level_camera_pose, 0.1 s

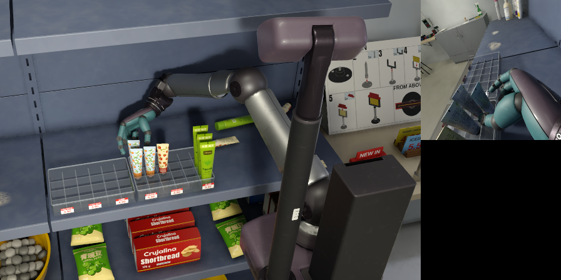R -182 1043 1258, 8 58 -81, -100 2 -8, 32, tips 15 14 124, 15 77 126, 6 44 67, -10 40 59, -22 41 53. Base. Camera 1967, 3 62 78, 100 -4 0
R455761564508558419400502492032t500500500i500500500m500500500r500500500l500500500 B500500500

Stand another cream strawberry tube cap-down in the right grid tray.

R455757570504559420400506500032t500501500i500502500m500500506r500501503l500499503
